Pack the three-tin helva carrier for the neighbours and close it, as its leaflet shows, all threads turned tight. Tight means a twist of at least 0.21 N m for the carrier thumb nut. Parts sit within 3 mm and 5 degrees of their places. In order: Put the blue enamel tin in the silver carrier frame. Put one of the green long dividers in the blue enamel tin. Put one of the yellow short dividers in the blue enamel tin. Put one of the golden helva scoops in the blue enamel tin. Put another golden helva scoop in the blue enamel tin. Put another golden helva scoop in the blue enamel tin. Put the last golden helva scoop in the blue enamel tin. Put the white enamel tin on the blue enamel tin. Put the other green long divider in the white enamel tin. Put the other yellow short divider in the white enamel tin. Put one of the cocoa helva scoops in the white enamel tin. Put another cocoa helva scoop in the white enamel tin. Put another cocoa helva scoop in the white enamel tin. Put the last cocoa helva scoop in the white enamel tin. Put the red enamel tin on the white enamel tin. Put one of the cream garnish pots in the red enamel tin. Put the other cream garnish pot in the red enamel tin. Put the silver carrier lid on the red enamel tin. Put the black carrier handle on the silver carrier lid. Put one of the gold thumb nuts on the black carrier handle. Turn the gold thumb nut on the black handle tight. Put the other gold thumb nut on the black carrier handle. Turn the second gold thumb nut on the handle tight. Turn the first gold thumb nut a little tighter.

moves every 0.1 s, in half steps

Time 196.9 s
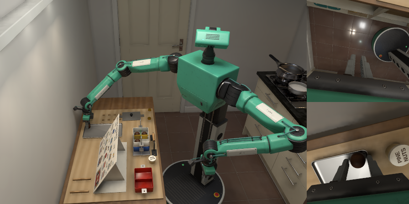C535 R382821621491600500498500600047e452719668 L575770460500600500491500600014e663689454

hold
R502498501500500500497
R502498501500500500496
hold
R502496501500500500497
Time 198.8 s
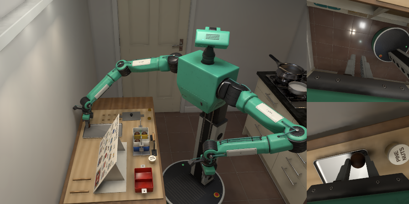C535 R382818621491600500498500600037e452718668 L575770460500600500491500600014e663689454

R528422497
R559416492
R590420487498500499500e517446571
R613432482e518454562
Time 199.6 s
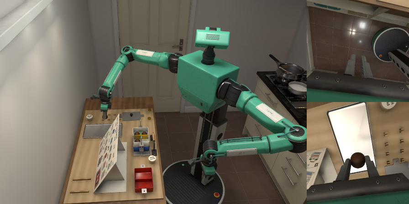C535 R422790614491600499497501600037e460701694 L575770460500600500491500600014e663689454

R626452469
R625458463
R623466451499498497500
R620474440e477498461
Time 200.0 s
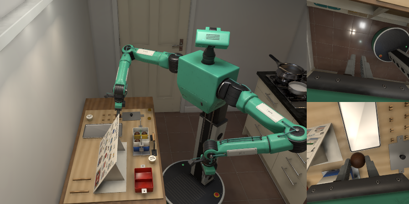C535 R447782605491600497495502600037e461700696 L575770460500600500491500600014e663689454

R616484426499498497500
R610490418498496499500
R607496415
R604498412
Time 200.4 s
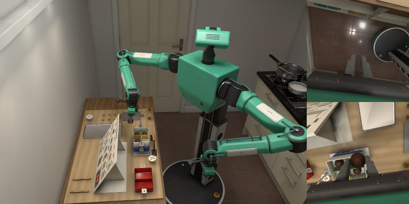C535 R471780587491600497493503600037e453702679 L575770459500600500491500600014e663689454

R601502413498498499500e466522371
R598504416
R586514427
R569526442
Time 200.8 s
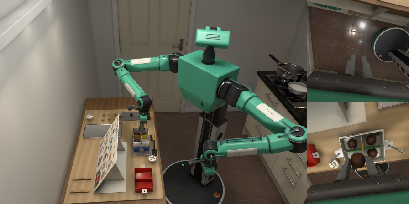C535 R490783570491600496493503600037e448708653 L575770459500600500491500600014e663689454

R542534467
R518536489
R504524499
hold
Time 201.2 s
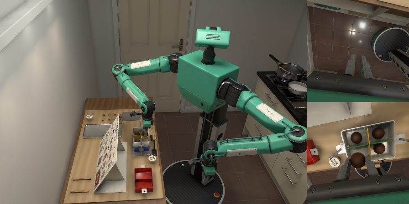C535 R494789567491600496493503600037e448714644 L575770460500600500491500600014e663689454

hold
hold
hold
hold
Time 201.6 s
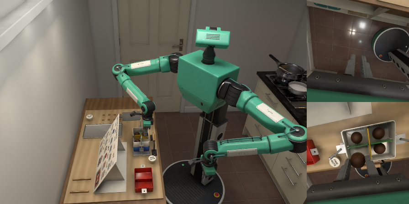C535 R494789567491600496493503600037e448714644 L575770459500600500491500600014e663689454

R500498506
hold
hold
hold
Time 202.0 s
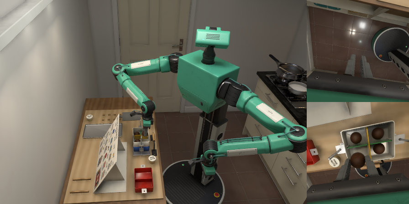C535 R494789567491600496493503600037e448714645 L575770459500600500491500600014e663689454

R501520504
R500542506
R500556506
R499558502
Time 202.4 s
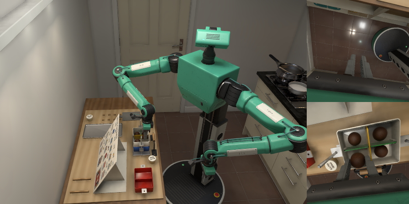C535 R494798567492600496493503600037e449718645 L575770459500600500491500600014e663689454

R500552500e505522491
R502540501
R502528501
R501520503
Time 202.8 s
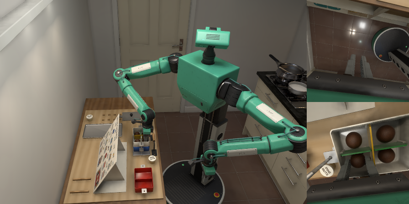C535 R494806567491600496493503600037e450722643 L575770459500600500491500600014e663689454

R499510502
hold
hold
R499502502500500500510
R499502504500500500503
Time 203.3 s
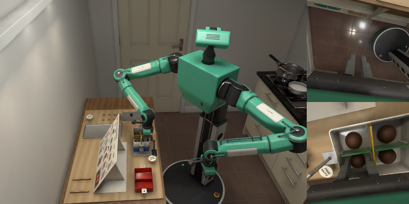C535 R494807567491600496493503600043e450723643 L575770459500600500491500600014e663689454

hold
R500502500
hold
hold
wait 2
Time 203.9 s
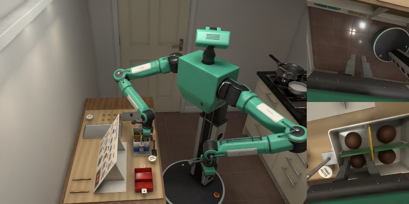C535 R494807567492600497492503600040e450723643 L575770459500600500491500600014e663689454

R500474500
R500448500
R499430502
R503432505
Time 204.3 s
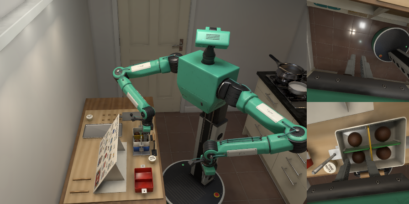C535 R494798567491600496493503600040e449718644 L575770459500600500491500600014e663689454

R501456503
R499484502
hold
hold
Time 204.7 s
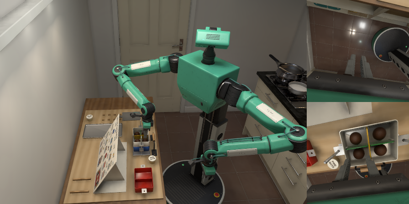C535 R494793567491600496492503600040e449716645 L575770459500600500491500600014e663689454

hold
R489480503499498496500
R474464502499498489500
R454464500502498482500
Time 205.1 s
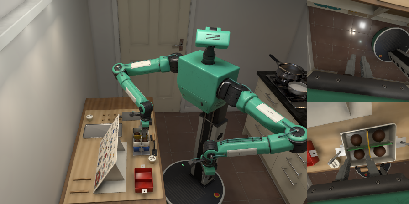C535 R491789567495600496492504600040e448713648 L575770459500600500491500600014e663689454

R444478499501498477500
R452500499502498482500
R470516501502498488500
R489516501
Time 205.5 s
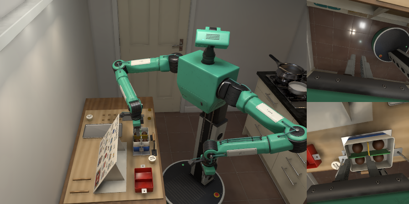C535 R481788566508600498491503600040e448711653 L575770459500600500491500600014e663689454

hold
R501500503
hold
R499502502
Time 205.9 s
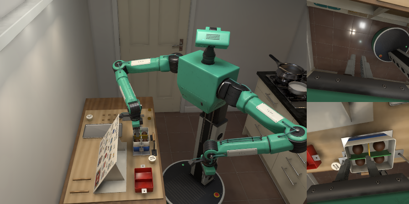C535 R481789566509600498491503599040e448711653 L575770459500600500491500600014e663689454

R499518502
R502536501e501512490
R504550501
R502556501
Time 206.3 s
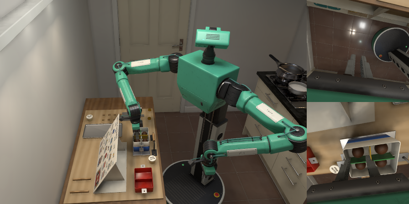C535 R481796566509600498491503600040e449714652 L575770459500600500491500600014e663689454

R501550503
R501540503
R501528503
R501520503
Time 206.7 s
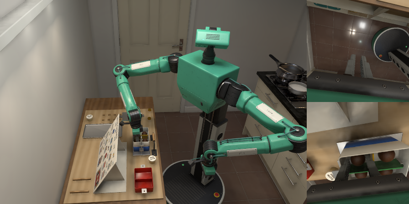C535 R481805566509600498491503600040e450719651 L575770459500600500491500600014e663689454

R499510502
hold
hold
R501498503498500499497
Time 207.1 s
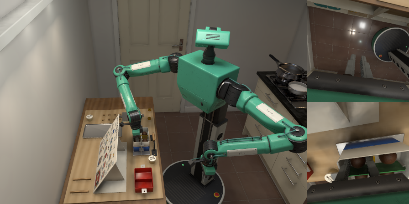C535 R481807566509600498491503600040e450719650 L575770459500600500491500600014e663689454

R501498503498500499496
hold
hold
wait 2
R499494504
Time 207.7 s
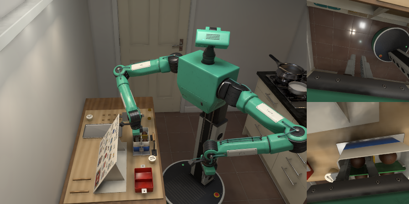C535 R481807566509600497491504599037e450719651 L575770459500600500491500600014e663689454

R499490504
hold
R499500502
R499506502
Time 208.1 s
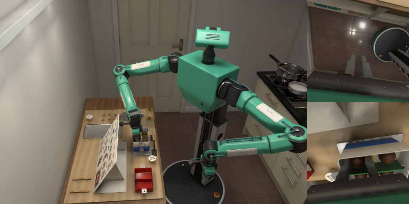C535 R481806566509600497491504599037e450719651 L575770459500600500491500600014e663689454

R501510503
hold
hold
R501502503500500500503
hold
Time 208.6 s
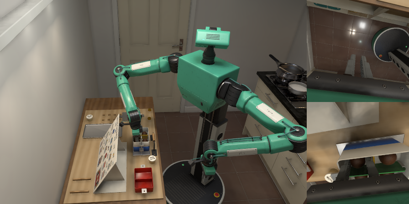C535 R481807566509600497491504599041e450719651 L575770459500600500491500600014e663689454

hold
hold
hold
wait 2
R501474503
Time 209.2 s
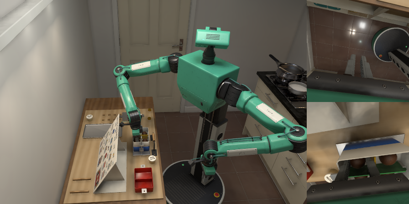C535 R481807566509600497491504599040e450720651 L575770459500600500491500600014e663689454

R501446503
R499430504
R499432504
R501456503
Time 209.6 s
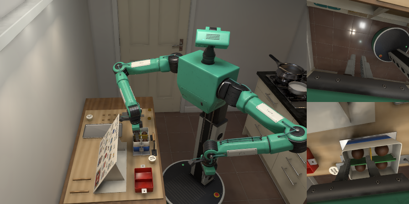C535 R481795566509600497491504599040e449714653 L575770459500600500491500600014e663689454

R501484503
hold
hold
R498484487e495486482
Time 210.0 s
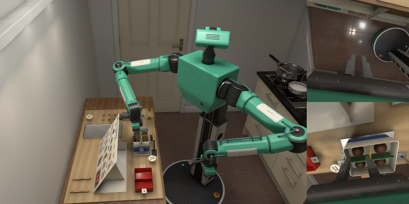C535 R481793566509600497491504599040e448713653 L575770459500600500491500600014e663689454

R493472468e494484467
R483476440
R477492415501502503500
R475504393503502505500
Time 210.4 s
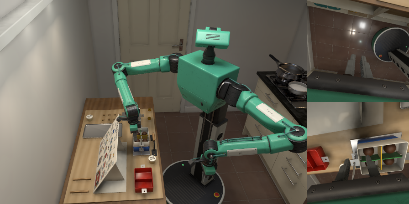C535 R478789554508600497491503600040e448711642 L575770460500600500491500600014e663689454

R478512386
R492514382501500504500
R508514383500500506500
R528512385499500508500
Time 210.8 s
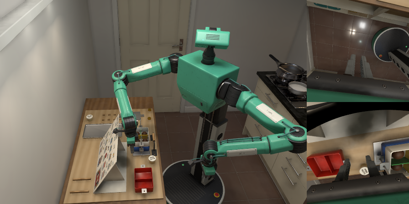C535 R475792529505600499491501600040e452714617 L575770459500600500491500600014e663689454

R544512390500500506500
R558510399500500506500
R565510409
R560514425499502504500
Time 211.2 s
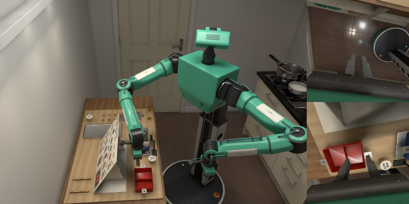C535 R487795506502600500491500600040e462717594 L575770459500600500491500600014e663689454

R551518441499502504500
R534524460
R520526477
R509516490
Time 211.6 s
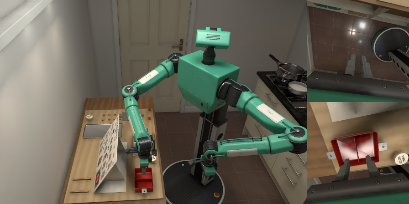C535 R495800496500600501492499600040e471721584 L575770459500600500491500600014e663689454

hold
hold
hold
R497524503500500500481
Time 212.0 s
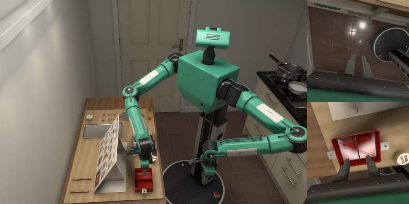C535 R495800496500600500492500600040e471721583 L575770459500600500491500600014e663689454

R494552504
R494574504
R497578501
R499568504
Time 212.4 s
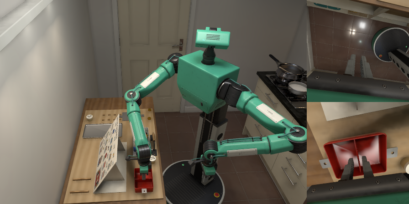C535 R494815496500600500492500600021e475729582 L575770459500600500491500600014e663689454

R501550504
R501524503
hold
hold
hold
